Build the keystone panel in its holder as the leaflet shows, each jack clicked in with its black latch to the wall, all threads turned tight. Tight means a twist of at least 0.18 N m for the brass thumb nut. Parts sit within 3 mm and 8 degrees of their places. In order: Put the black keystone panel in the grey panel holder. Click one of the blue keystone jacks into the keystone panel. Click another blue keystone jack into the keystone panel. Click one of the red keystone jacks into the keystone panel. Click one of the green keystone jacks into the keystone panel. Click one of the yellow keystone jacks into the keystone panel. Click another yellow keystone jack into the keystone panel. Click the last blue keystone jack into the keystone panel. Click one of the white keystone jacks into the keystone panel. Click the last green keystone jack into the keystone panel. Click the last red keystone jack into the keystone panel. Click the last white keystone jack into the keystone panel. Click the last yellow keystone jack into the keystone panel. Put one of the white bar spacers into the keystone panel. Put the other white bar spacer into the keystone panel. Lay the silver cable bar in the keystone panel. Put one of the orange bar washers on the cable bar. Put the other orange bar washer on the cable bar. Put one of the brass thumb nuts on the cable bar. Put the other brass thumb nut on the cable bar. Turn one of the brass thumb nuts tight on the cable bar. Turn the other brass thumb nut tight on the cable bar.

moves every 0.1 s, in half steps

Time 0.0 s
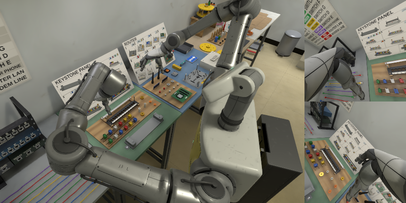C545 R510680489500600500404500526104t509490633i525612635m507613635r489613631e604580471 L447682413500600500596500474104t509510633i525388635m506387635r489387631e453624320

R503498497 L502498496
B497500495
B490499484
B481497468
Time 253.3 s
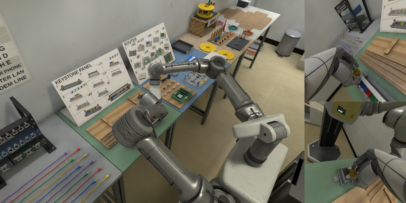C545 R518728460498600499515499401029t515528634i526573636m506573635r489544571e599668484 L480729414499600501581500558029t515472635i526427635m507427635r489456572e493634349

R502498496503410497500e412522463 L502498496499410499500
R501500499503434497500e433506466 L503500497499436499500
R501498499503466497500 L503498497499466499500
hold
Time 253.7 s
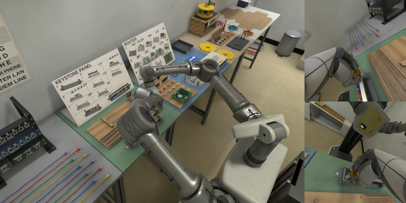C545 R518728460499600499551500414029t515528634i526573636m506573635r489544571e588669478 L480729414500600500553500585029t515472635i526427635m507427635r489456572e496638357

R504500499503498497500
hold
hold
R503498497500502500500t500502500i500496500m501498500 L501500499500502500500t501496500i500501500m500503500
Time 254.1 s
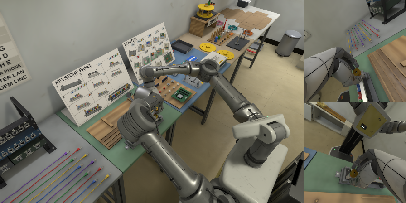C545 R518729460500600500552500414029t515528634i526573636m506573635r489544571e587669478 L480729414500600500553500585029t515472635i526427635m507427635r489456572e496638357

R504498496500504500500t501504500i500494500m501496500 L501498499500504500500t501494500i500504500m500505500
R503498497500504500500t501504500i500494500m500496500 L503498497500504500500t501494500m500505500
R501498499500508500500t501504500m500495500 L502498496500508500500t500499500i500504501m500504500
R501498499500520500500t500502500m499500500 L500498497500520500500i500504500e500496497
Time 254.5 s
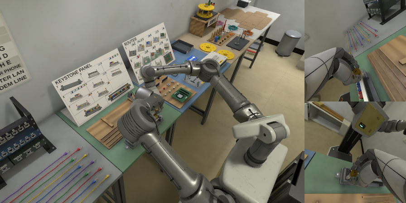C545 R519729460500600500547500412020t515531634i526567636m507569635r489544571e588669479 L481729414500600500557500582020t515469635i526431636m507433635r489456572e496638357

R503498497501538499500t500506499i499496499m500498499r500500499 L500498497501538501500t501494498i500501499m499502499
R503498497501568501500t501511497i499494498m500496498r500500497e550486523 L501498499501568501500t501487497i499502499m499503499r500500497
R500498497501596501500t501513496m500494497 L500498497500596500500t502484496i499504499m499505498
R500496497499610501500t501514496i499494498m500494498r500500497e592470528 L502498496500610500500t501484495i499506498m500506497r500500497
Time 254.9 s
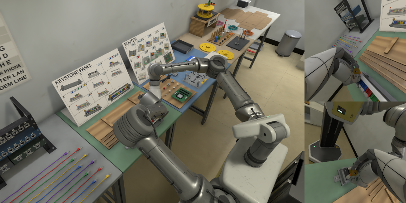C545 R519729460500600501495501400017t516534634i526566635m507569635r489544568e599666483 L481729414500600499591501540017t516466634i526432635m506433635r489456569e494634350

R500496497499614501500t501515495i498493497m500493497r500500497 L502498496500614500500t501483495i499507498m500508497r500500497
R500496497500616503500t501515495r500500497e590442506 L499498496501614499500t501482494i499507497m500508496r500500497e452508401
R500496497500612503500t501515495m499492497r500501497 L499498496501612499500t501483494m500509496r500500497
R500496497500596503500t501514495r500501497e547416475 L502498496501598499500t501483494r500500497
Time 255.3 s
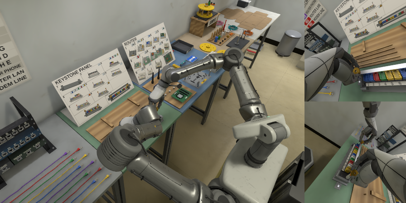C545 R519729460501600500424501435017t516534634i526566635m506568634r489544564e617654484 L481729414499600499593500462016t516465634i526431635m506433635r489456565e485635330

R500496497500582503500t500514495r500501497 L500498497501582499500t501484495i498508498r500499497
R500498497501572501500t500515495m500493497r500501497 L499498499501572499500t500484495r500499497e473522433
R500496497501556501500t500515495i499493498 L500498497503556500500t500484495r500499497
R499494501503540503500t500515495r500501498e462410427 L500498497503540500500t500484495
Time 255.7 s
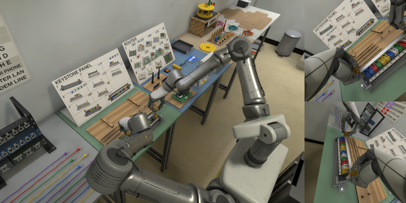C545 R518729460501600500403501476017t516533633i526565635m506568634r489546561e618633473 L481729413499600500566500425016t516465634i525431635m506433635r489455561e479639316

R501496499501530501500t500515495r500501499 L500498500501530499500t500484495r500499498
R503498495500526500500t500515496m500494498 L501498499501528499500t500484495r499498499
R504498496500526500500t500515496 L501498499501526499500t500484495
R503498500500528503500t500515495e531558550 L503498500500526500500t500484495e499500490
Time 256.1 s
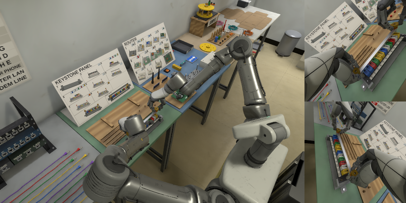C545 R519729460501600500400501495017t516533634i526565635m506568634r489546560e617630471 L481729414499600500549500413017t516465634i525432635m506433635r489453560e478641311

R501496501500528503500t500515495e520552541 L501498499500528500500t500483495
R501496499499528501500t500515495 L501496499500528500500t499483495
R500496497500532500500t500515496 L500498497500530500500t499483495
R500496497500536500500t499515496 L501498499500534500500t499483494
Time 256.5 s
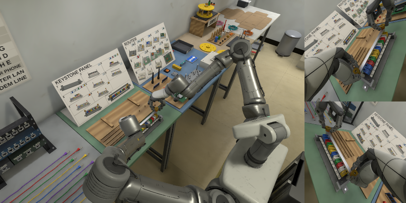C545 R519729460500600500402500517017t516533634i526565635m506567634r489546560e621638477 L481729414499600500529500404017t516465634i525432635m506433635r488453560e478640309

R500496497501536501500t499515495 L501498499500538500500t499483494
R501498499501536501500t499515495 L503500497499538499500t499483494e526462523
R501498499500538500500t499515495 L504500499499538499500t499484495e547436547
R501498499500538500500t499515495 L500498500500536500500t499484495e528462534
